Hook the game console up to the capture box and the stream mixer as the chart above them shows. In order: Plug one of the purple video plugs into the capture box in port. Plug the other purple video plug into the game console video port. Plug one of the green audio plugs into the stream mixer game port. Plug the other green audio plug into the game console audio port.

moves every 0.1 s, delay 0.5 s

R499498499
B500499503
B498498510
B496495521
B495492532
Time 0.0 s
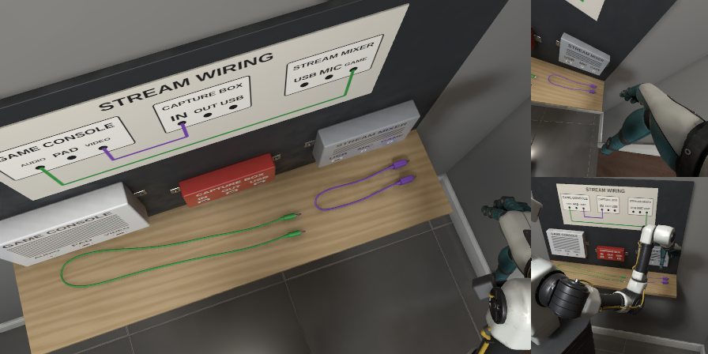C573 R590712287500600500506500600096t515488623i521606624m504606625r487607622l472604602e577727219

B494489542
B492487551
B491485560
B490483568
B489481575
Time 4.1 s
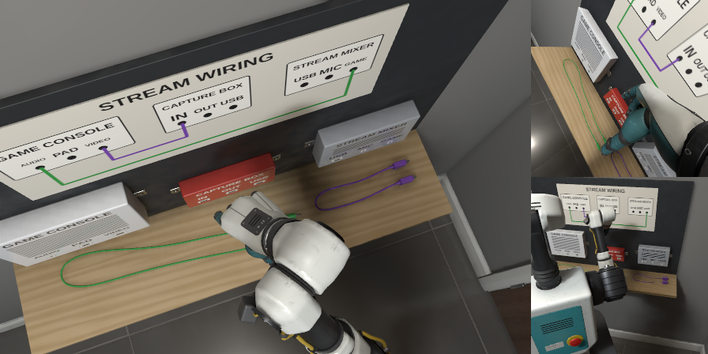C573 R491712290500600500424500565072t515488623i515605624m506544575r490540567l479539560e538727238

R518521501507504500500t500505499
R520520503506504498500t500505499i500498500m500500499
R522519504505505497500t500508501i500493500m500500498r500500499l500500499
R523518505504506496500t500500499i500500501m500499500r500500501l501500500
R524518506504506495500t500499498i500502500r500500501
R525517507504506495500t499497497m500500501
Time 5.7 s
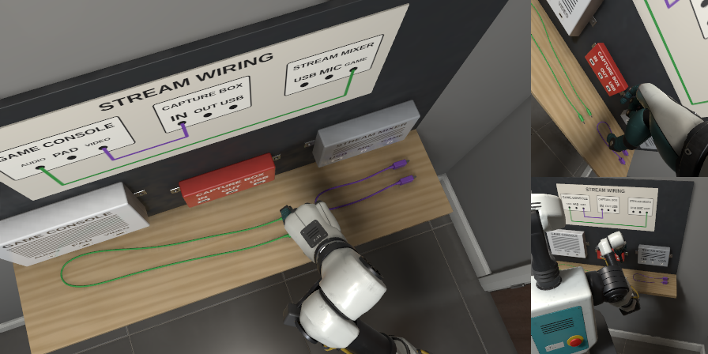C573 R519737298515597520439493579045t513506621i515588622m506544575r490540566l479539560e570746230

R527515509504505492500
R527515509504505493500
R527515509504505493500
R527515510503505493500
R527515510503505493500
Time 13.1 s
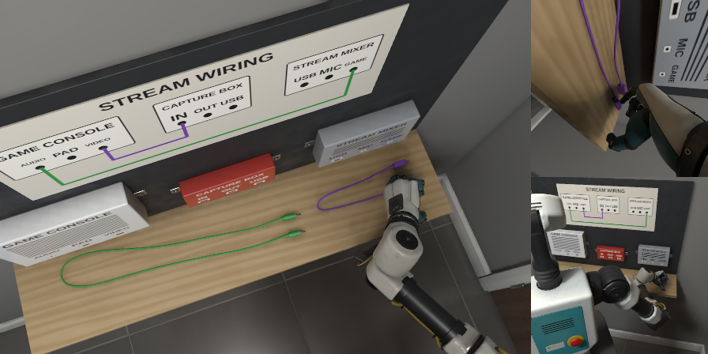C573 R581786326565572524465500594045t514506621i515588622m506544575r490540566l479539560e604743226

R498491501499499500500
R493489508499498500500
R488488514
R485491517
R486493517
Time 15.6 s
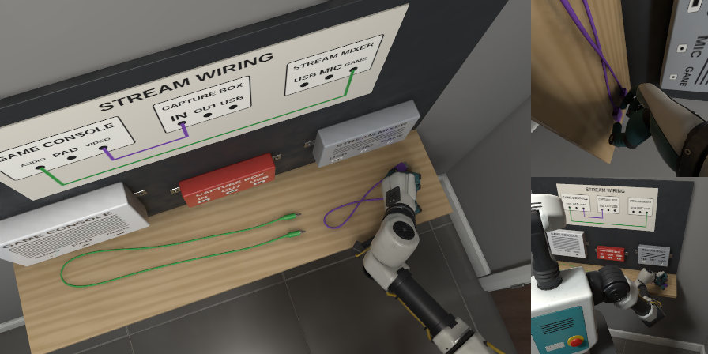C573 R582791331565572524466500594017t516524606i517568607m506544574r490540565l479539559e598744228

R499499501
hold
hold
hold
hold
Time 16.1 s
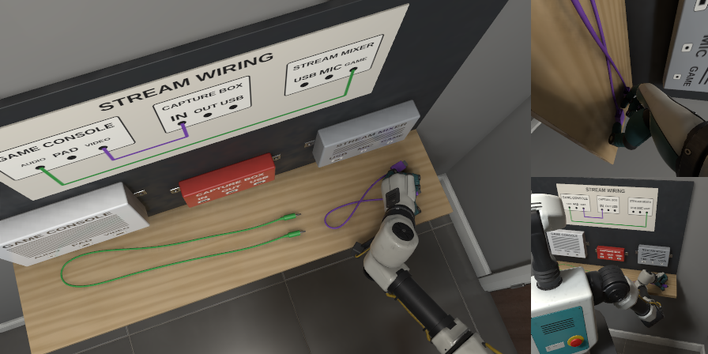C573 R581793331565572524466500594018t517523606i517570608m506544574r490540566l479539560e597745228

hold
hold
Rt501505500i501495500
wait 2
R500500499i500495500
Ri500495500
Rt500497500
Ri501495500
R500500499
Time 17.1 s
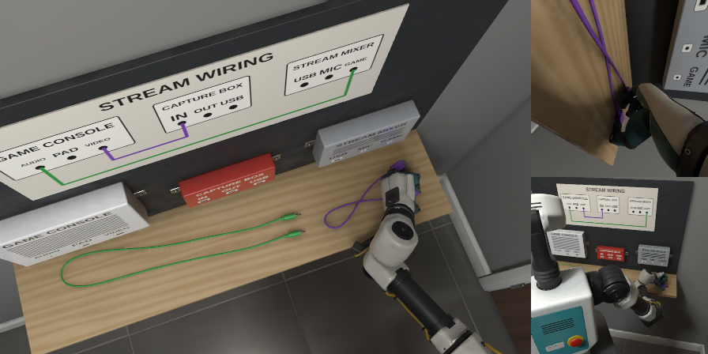C573 R581793331565572524466500594014t517526606i517567608m506544574r490540566l479539560e597744228

Ri501495500
Ri501495500
Ri500495500
Ri500499500
Rt500509497i501494496m500500498r500500499l500500499
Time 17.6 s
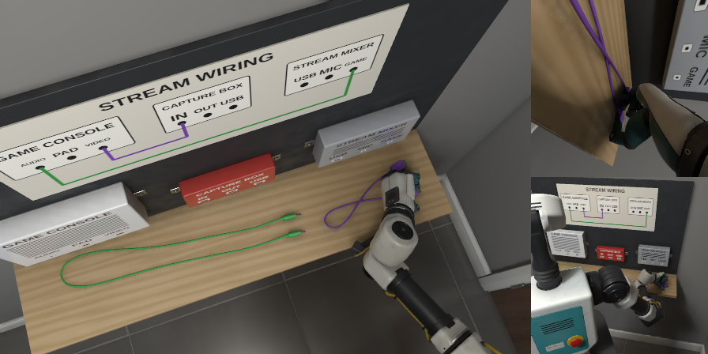C573 R581793331565572524466500594012t517526606i518563608m506544574r490540566l479539560e597744228

Rt501517494i503487492m500500497r500500497l501500497
Rt502522491i504482488m500500497
Rt502520490m500500497r500500497l501501497
Rt503521489i505478486m500500497r500500497l501501497
Rm500500497
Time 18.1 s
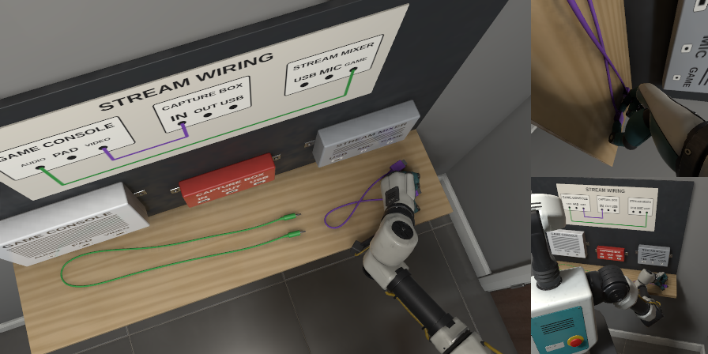C573 R581793332565572524466500594011t517525606i518559608m506544574r490540566l479539560e597744228

Rm500500497r500500497l500500498
hold
Rt503520488m500500497r500501497l500500498
hold
Rm500500497l500501498
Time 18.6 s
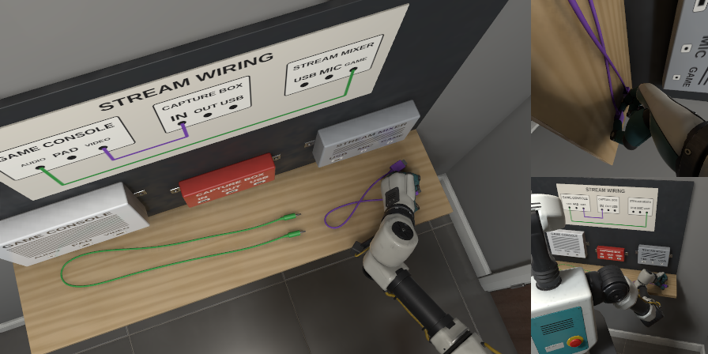C573 R581793331565572524466500594008t517529607i518560608m506544570r490540562l479540556e597744228

Rm500501498r499501498
R500497500
R500491500
R499483499i505477484m500501499r500502499l500501499
R496475498499498500500t500516490i504481488
R490474495497496500500t500511493i503485491m500501498r500501499
R481477493495492501500t499508494i502487493r500501499
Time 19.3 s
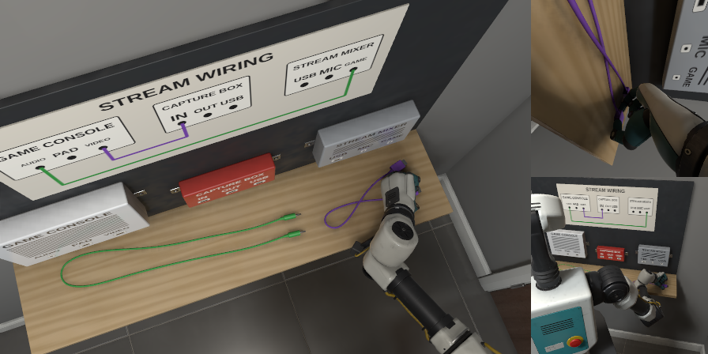C573 R581793331565572524466500594008t517529608i518561609m506544564r490541557l479541551e597744228

R473481490493488502500
R467483488491484502500m500499501
R465485486491482502500
R463485486492481502500t500510493i503485491
R463485485493480502500t500512492i503483490r500500501
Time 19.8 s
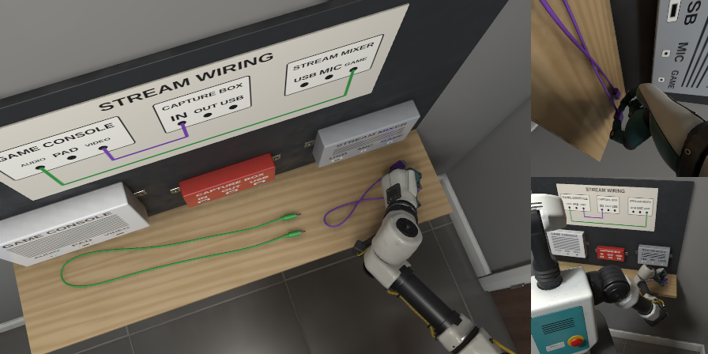C573 R579784330564573524462502593008t518530608i520560609m506546562r490543555l478542550e601742229

R463485485494480503500t501515491i504481488
R464486486495480503500t501517490i503480487
R464485486497480503500t502518489i502478485
R464485486498480503500t502520488i504477484
R464485485498480503500t502518488i505479485
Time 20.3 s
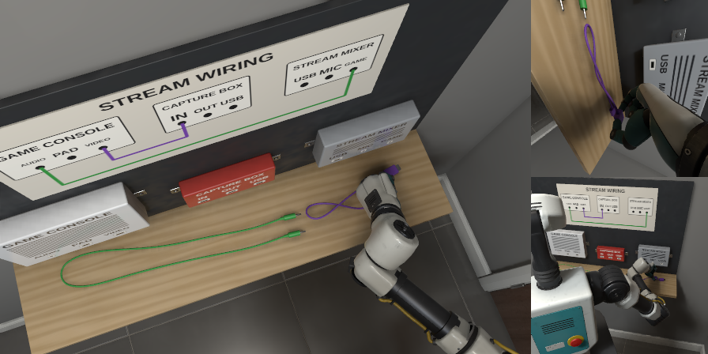C573 R562777325554578531437513577008t518530608i518561609m506545562r490544555l478542550e602741230

R464486486499479503500t501519488i505478485
R464486486500479503500t501517489i504480487
R465486486502480503500t501519488i505478485
R465486486503480503500t501520487i505477484
R465486485503480504500
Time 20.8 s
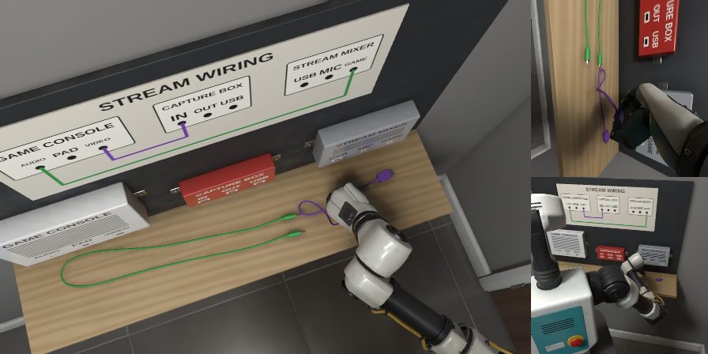C573 R544771318538582542415513550008t518529608i518560609m506545563r490543556l478542550e600742231

R465486486504480504500t500518489i504479486
R465486485505480504500t501520487i505477484
R465487485505481504500
R465486486506481504500
R465487486507481504500i505478485
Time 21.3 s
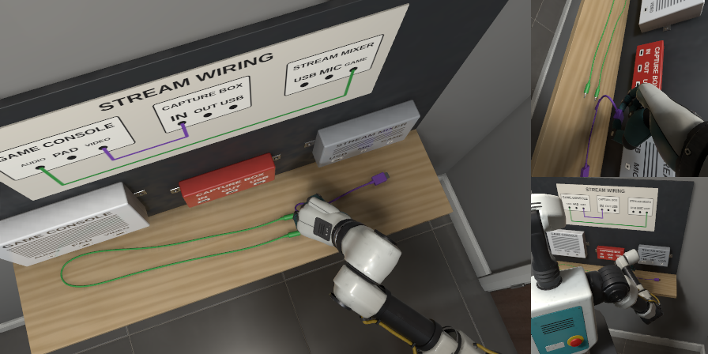C573 R526765312517582554402509518008t518529608i518560609m506545563r490543556l478542550e595743230

R468488487507483504500
R472489488506485504500
R481492492504489503500
R491495496t500516490i504481488r500500499
R498498498t499511492i503485491m500501499
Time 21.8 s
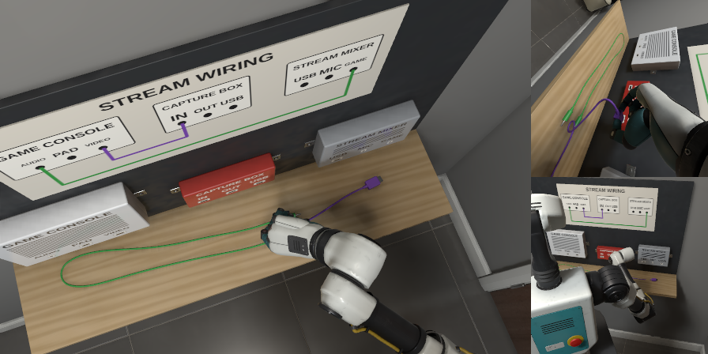C573 R507758306492577563401503485008t518530608i518560609m506545563r490543556l478542550e588746229

Rt499508494i503487493
hold
hold
hold
R485498500500501501500
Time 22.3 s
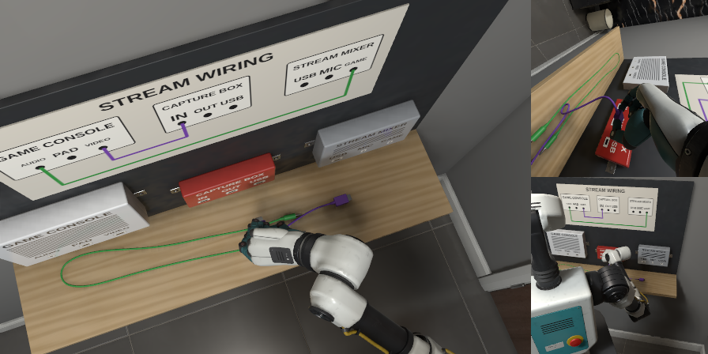C573 R497755302477572566406500467008t518530608i518561609m506545562r490543556l478542550e582747229

R470498501500501503500
R454498501500501504500t501508494i500486492m500499501
R448498502501502504500t501507495i500487493
R449497501501502504500t501508495i500486492
R460497501501502504500t501511493i502484490r499500500
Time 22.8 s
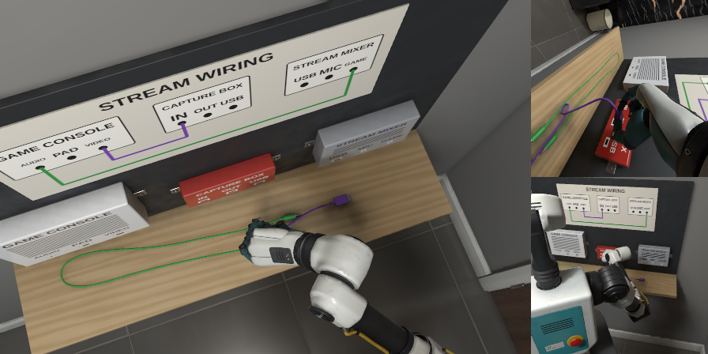C573 R497755302477572565406500467008t517530607i521560609m506546562r490543555l478542550e582747229

R478497500t502513492i504482489
Rt501515490i504480487
Rt501515491i504481488
Rt500510493i503485491m500501499
Rt500508494i502487492
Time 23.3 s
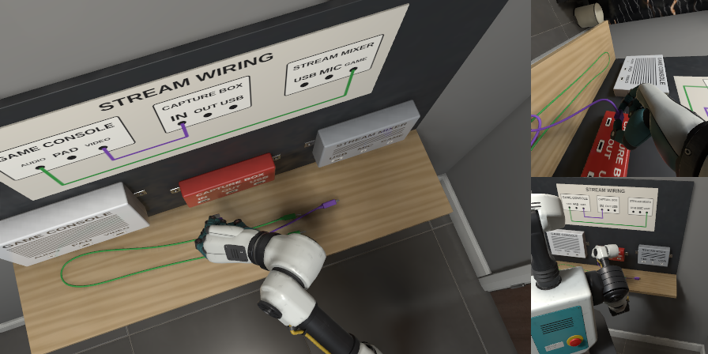C573 R474755304474570566405494469008t517530608i518561609m506545562r490543555l478542550e558748224

hold
R499498498m500500501
hold
hold
hold
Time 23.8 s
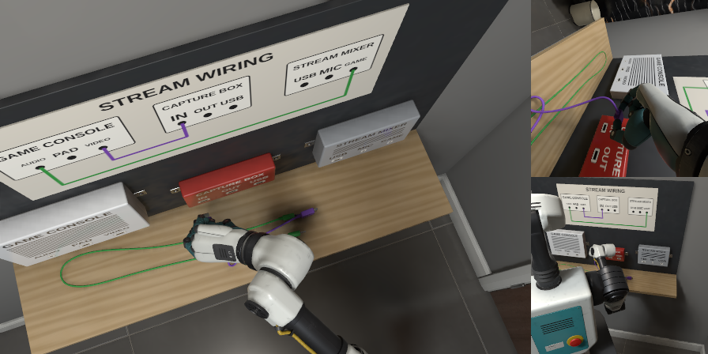C573 R471754304473570567405492470008t518530608i518561609m506545562r489543555l478542550e552746223

R501508503500498497500
R501519508501495494500
R500527513502493492500
R500526515502494493500
R499517513501496495500i503485492
R498508509501498497500t499511493i503484490
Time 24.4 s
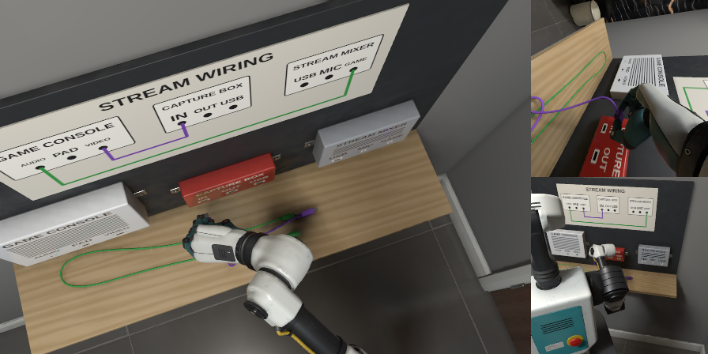C573 R470754304473570567405492470008t518530607i518561609m506546563r489543555l478542550e552746223

R498500504t499508494i501486492
R500499500t500507495i499487493
hold
hold
R500498499
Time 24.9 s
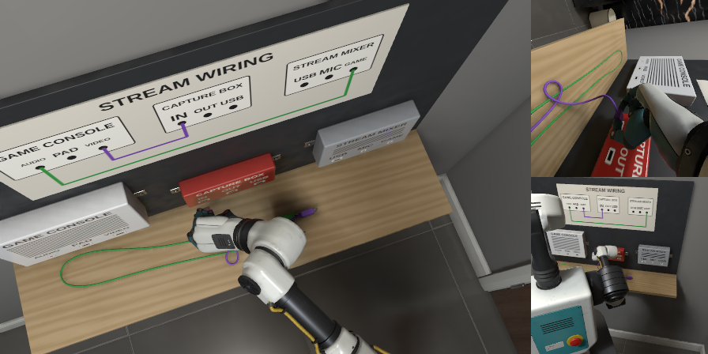C573 R470766311475571566408503462008t518530607i520561609m506546563r489543555l478542550e550743228

R500498500
R499498502499500501500
R499498503499501502500
R498498503
R498498502
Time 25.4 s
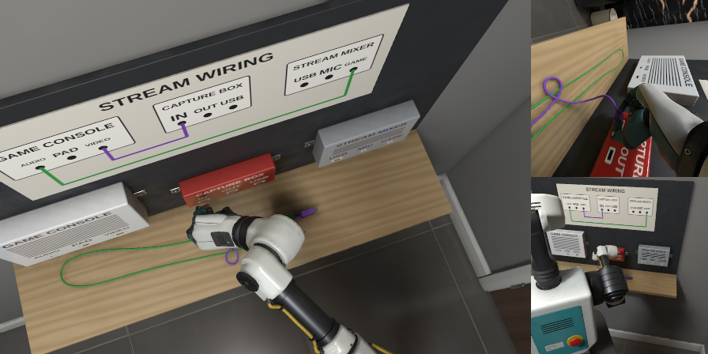C573 R470766312476571566408504461008t517530607i518561609m506546563r489543555l478542550e550742229

R499498502
R500498501
R500498502
R500498502502500498500
R501498502504500495500t499509494i503484491
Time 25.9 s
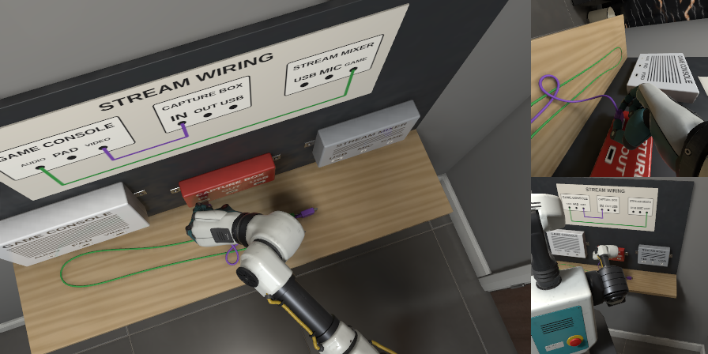C573 R469766314475571566407502462008t517530607i518561609m506546563r489543555l478542550e549741230

R501498502505500493500t500512493i504482489
R501499502505500494500t500514492i503481488
R500498502503500498500t500516491i500480487
R500498503501500505500t501518489i504477485
R500497503499500511500t501519488i505477484
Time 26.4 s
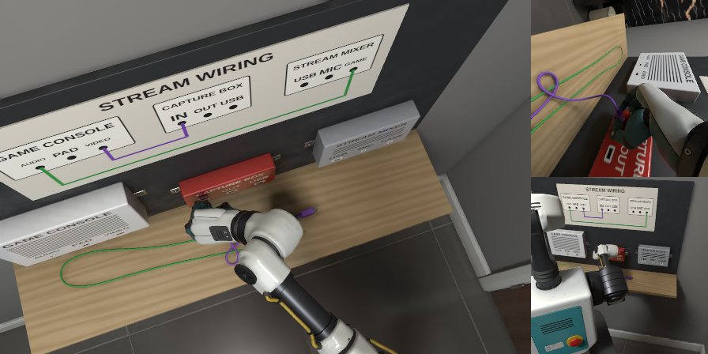C573 R469766314476571566408504462008t518530607i518561609m506546563r489543555l478542550e548740230

R499498502499500514500i505477485
R499497502500501512500
R499497502501501506500
R499497503504500498500
R500497503507500491500
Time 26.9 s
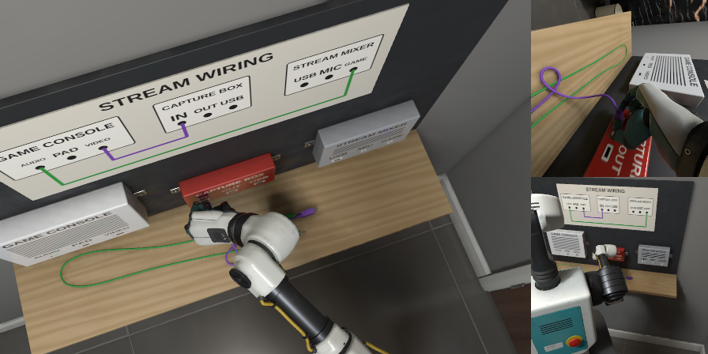C573 R469767315477568569408507462008t518530607i518561609m506546563r489543555l478542550e547740229

R500497504507500491500
R500497504504501497500
R501497504502501501500
hold
R501497503501500501500
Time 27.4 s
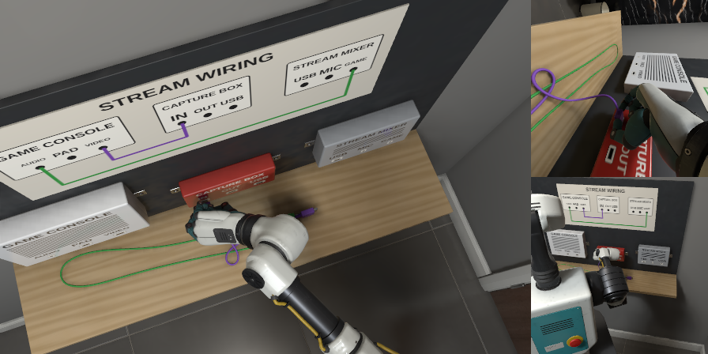C573 R469767315471565570408499462008t518530607i518561609m506546563r489543555l478542550e551742229

hold
hold
R500497505501500503500
R500497506501501505500
R500496507503501502500
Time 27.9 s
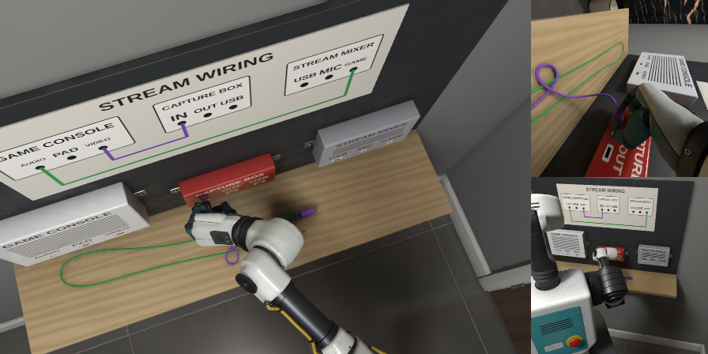C573 R469767315474563573407505463008t518530607i518561609m506546563r489543555l478542550e550743228

R500497507504501497500
R500497508503500501500
R500498509501500507500
R500498509502500502500t497518489i505476484
R499498510504501493500t500519489i505477484
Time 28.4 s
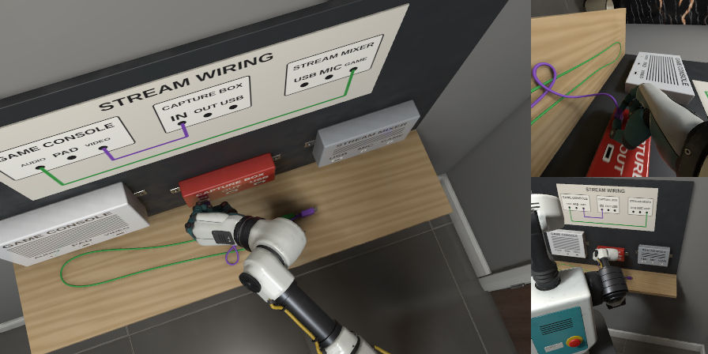C573 R469766316471561573407501463008t519530607i518561609m506546563r489543555l478542550e551743228

R498498509503501494500
R499499507501501500500
R500498506500500503500
hold
hold
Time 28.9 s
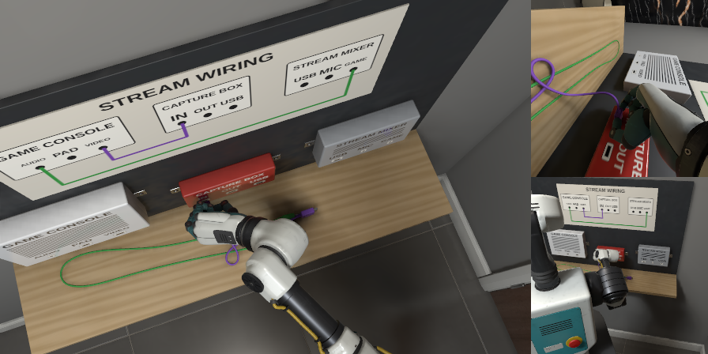C573 R469766317470558576407502462008t519531606i518562609m506546563r489543555l478542550e552743228

R500498503
R500498499
R500498497
hold
R500498500
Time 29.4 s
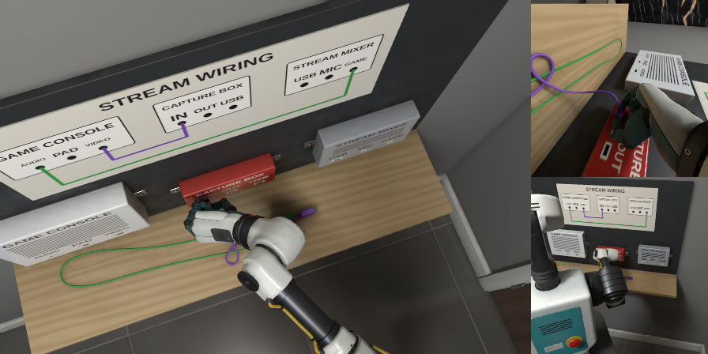C573 R468766317471558576407503462008t520531606i518562609m506546563r489543555l478542550e550742228

R499498502
hold
R499498501
hold
hold
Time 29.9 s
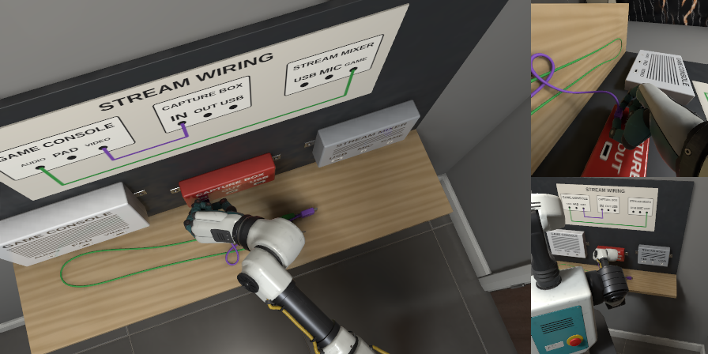C573 R468766317472558576407504463008t520531607i518562609m506546563r489543555l478542550e550743227

R500498500t500510496i502487494
R500498499t500500501i500499500
Rt500498500i500502500
Rt500495500i500504500
Rt498490499i498512499m500499503r500499502l500499501
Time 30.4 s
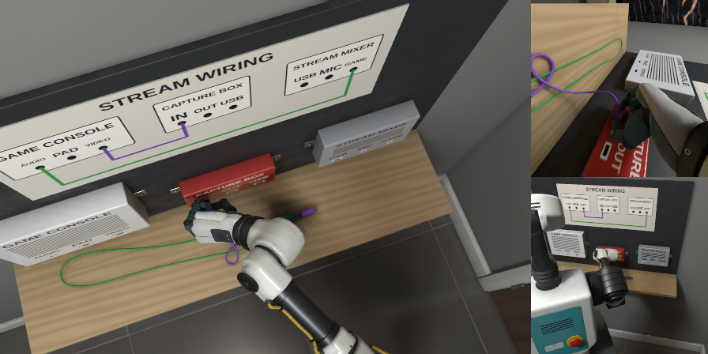C573 R468766317472558576407504463008t520531606i518562609m506546563r489543555l478542550e550743228

R500497499t497490501i498512498m500498507r501496504l500499503
R501493496t498495500i499507499m500498507r500499505l501498506
R502487494t499500500i500501499m500499507r500499503l501499504
R504483489m500500505r500500506
R505481484i500499500l500500502
R506483481i500499500r500500504
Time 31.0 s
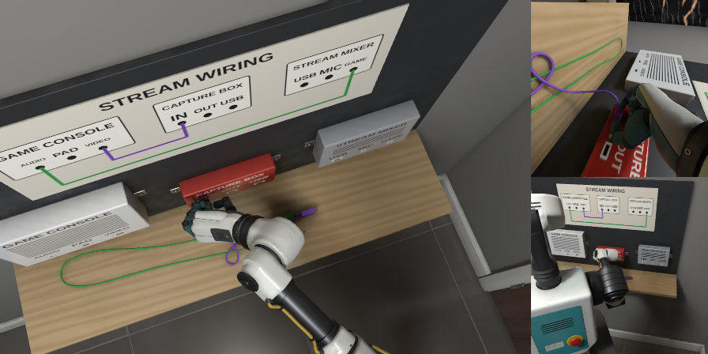C573 R468766318472558576407504463019t519523606i517570609m506545564r490543557l478541551e550743228

R506486481m500500501r500500502
R504491487l500500502
hold
hold
Rl501500501
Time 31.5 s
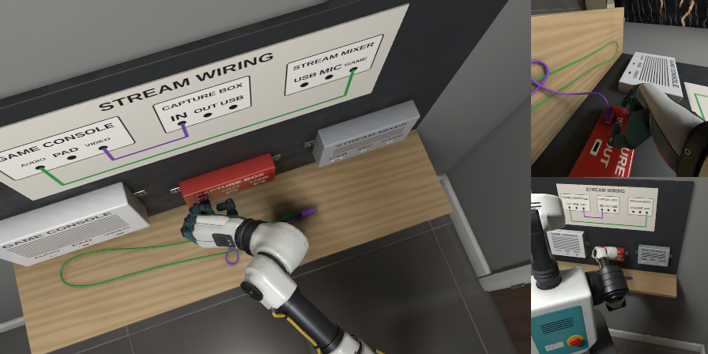C573 R470760313472558576407504463022t517521607i517573608m506544573r490540565l478540556e552745226

hold
R505499500498503499500t498490505i498511507
R515501502494509497500t498487512i498515514
R525504504490516495500t498487513
R533507506488521493500
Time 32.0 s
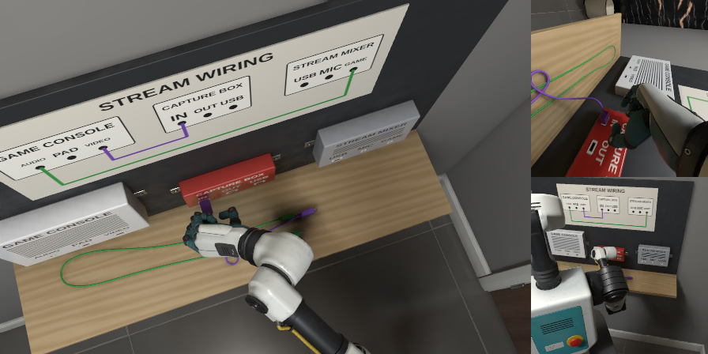C573 R471757309472558576407504463022t517521607i517573608m506543574r490540566l478540559e554747223

R537508506488525493500t498498503
R540509507489527493500t499500500
R539509507491528494500t500499500
R539509508492529495500
R540509508494530496500
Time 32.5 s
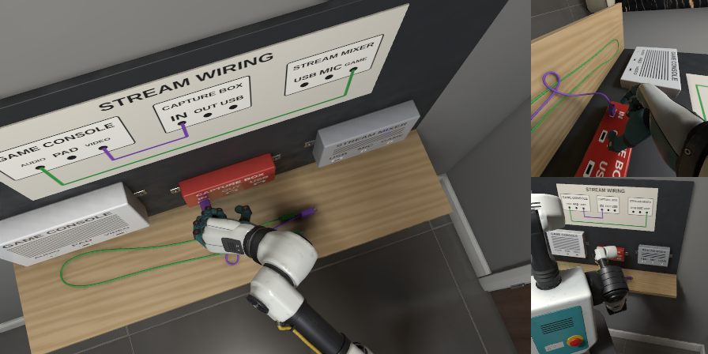C573 R478759311485566574403505476043t515508619i515588621m506543574r490540566l479540559e554747223

R541510508496530497500
R540510508499529497500
R540510508501529498500
R540510508503530499500
R541510508505530499500
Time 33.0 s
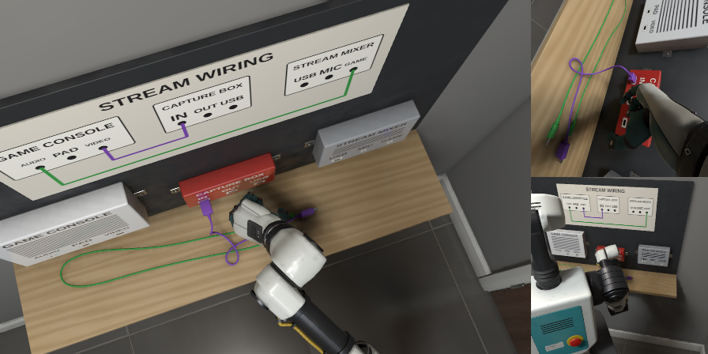C573 R499765315524578558403514521044t515506621i515588622m506543574r490540566l479540559e556747224

R540510507508529499500
R541510507510528500500
R539510507511525501500
R534507506511521501500
R522505503509514500500
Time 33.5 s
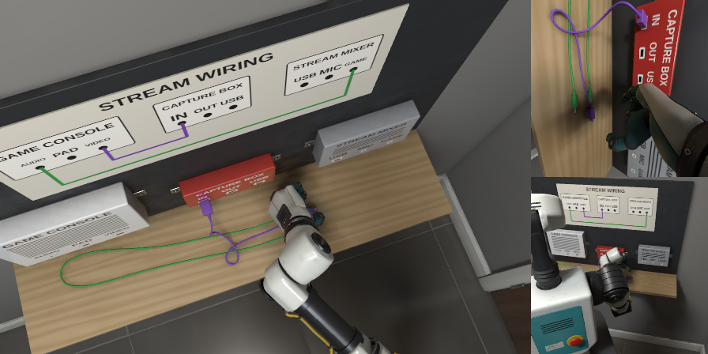C573 R521771319551577538426516565045t515506621i515588622m506543574r490540566l479540559e560748225

R511502500505507500500
hold
hold
hold
B500501500
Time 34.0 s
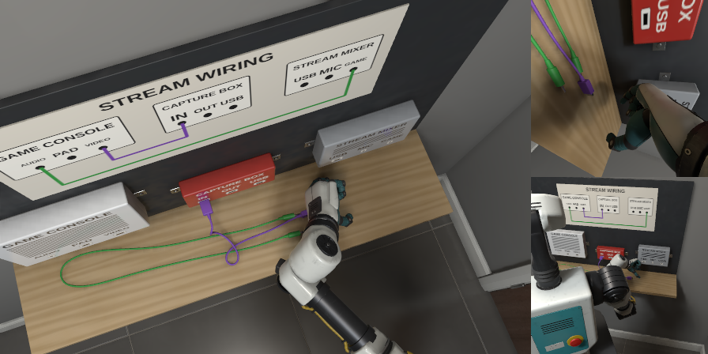C573 R540776322563573526460502592045t515506621i515588622m506543574r490540566l479540559e566749225

B503509500
B507524499
B511539498
B513548497
B514549497
B512541498
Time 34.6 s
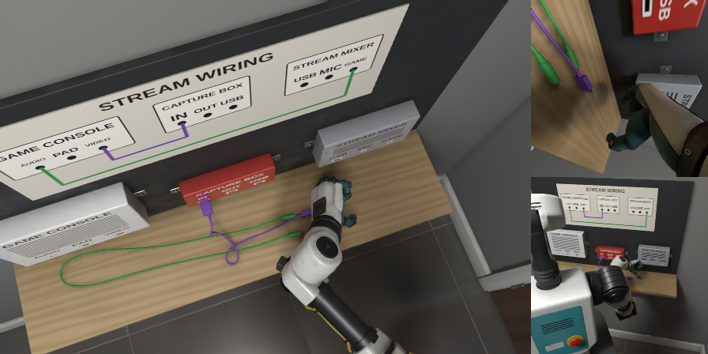C573 R541777322564572526463500593045t515506621i515588622m506543574r490540566l479540559e567749224

B508527498
hold
hold
hold
R500498499
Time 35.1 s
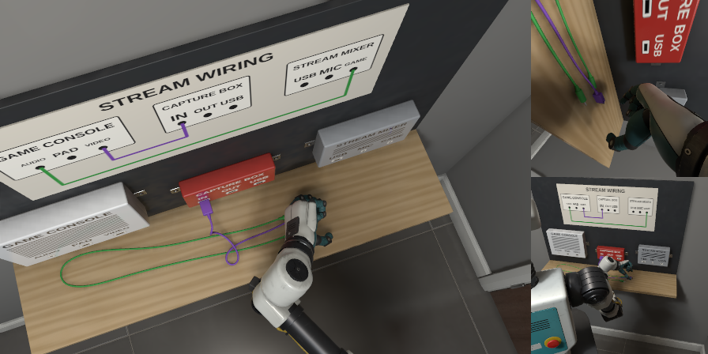C573 R526776310565572526464500593045t515506621i515588622m506543574r490540566l479540559e551749213

hold
hold
hold
hold
hold
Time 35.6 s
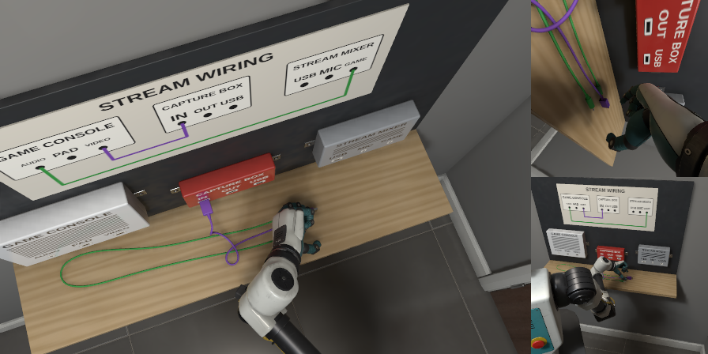C573 R523777309565572525464500593045t515506621i515588622m506543574r490540566l479540559e547749210

hold
hold
R501504502
R502511506
R504516509
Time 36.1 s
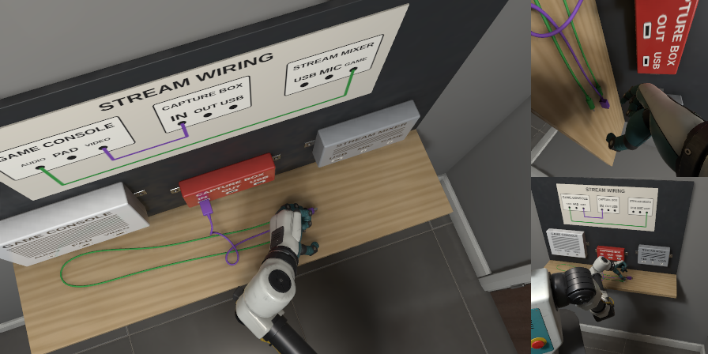C573 R521776308565572525464500593045t515506621i515588622m506543574r490540566l479540559e546749210

R504518510
R504518507500500500500
R502515503
R501510499
R500506497
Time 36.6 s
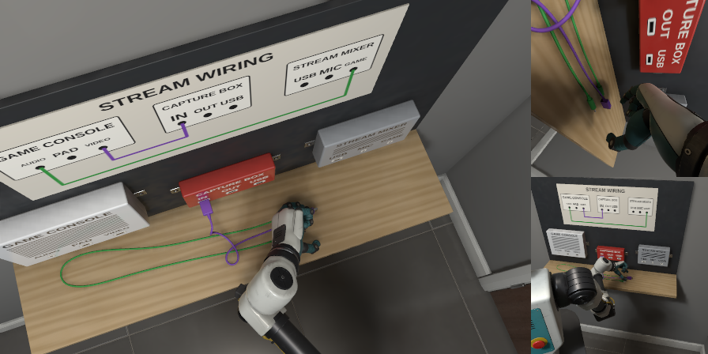C573 R522779309565572525464500593045t515506621i515588622m506543574r490540566l479540559e546749210

R501502495
R502498494
R503495493
R504493492
R505493492
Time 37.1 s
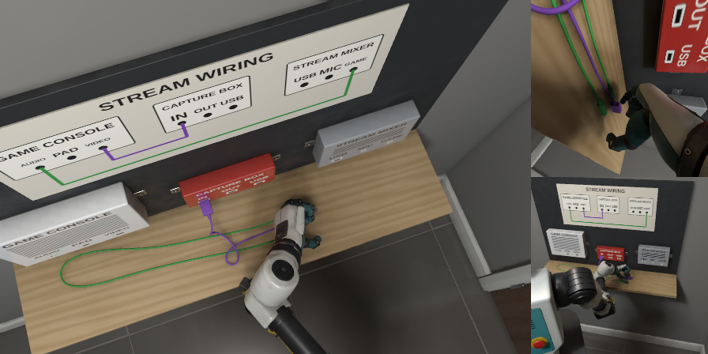C573 R523787313565572525464500593045t515506621i515588622m506543574r490540566l479540559e545748212

R505493491
R505495492
R505497492
R506499491
R505501491
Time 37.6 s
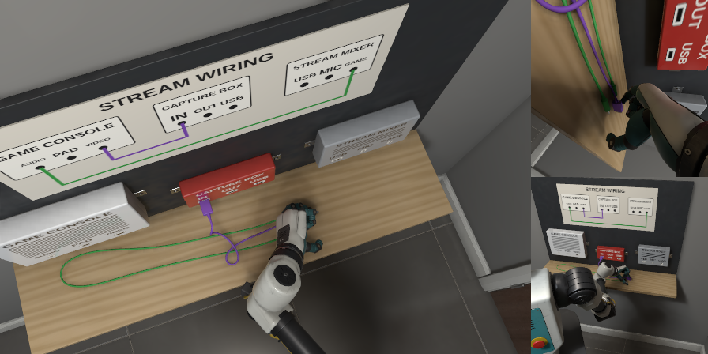C573 R524787310565572525464500593045t515506621i515588622m506543574r490540566l479540559e547749210

R504501492
R504501493
R502498495
R500495498i501498500
R497492504i501497500
